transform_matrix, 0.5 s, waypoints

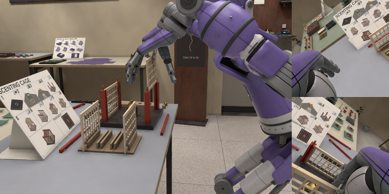R 460 -126 320, -2 -5 -100, 99 -14 -1, 2, tips 15 38 125, 25 54 126, 6 56 126, -10 42 61. L 368 440 325, 0 0 -100, -100 0 0, 96, tips 15 12 123, 21 -106 124, 4 -106 125, -13 -107 122. Base. Camera 246 1229 481, 17 -95 -25, -99 -17 -2
right matrix: 0.142 0.990 -0.016 0.460 0.989 -0.143 -0.047 -0.126 -0.049 -0.009 -0.999 0.320; gripper: 0.002; thumb: 0.015 0.038 0.125; index: 0.025 0.054 0.126; middle: 0.006 0.056 0.126; ring: -0.010 0.042 0.061
left matrix: 0.000 -1.000 0.000 0.368 -1.000 0.000 0.000 0.440 0.000 0.000 -1.000 0.325; gripper: 0.096; thumb: 0.015 0.012 0.123; index: 0.021 -0.106 0.124; middle: 0.004 -0.106 0.125; ring: -0.013 -0.107 0.122
base: 0.000 0.000 0.000

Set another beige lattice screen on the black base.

right matrix: 0.143 0.990 -0.007 0.460 0.989 -0.143 -0.046 -0.126 -0.047 0.000 -0.999 0.311; gripper: 0.000; thumb: 0.016 0.047 0.123; index: 0.023 0.050 0.125; middle: 0.006 0.053 0.124
left matrix: -0.001 -1.000 0.000 0.368 -1.000 0.001 0.000 0.440 0.000 0.000 -1.000 0.325
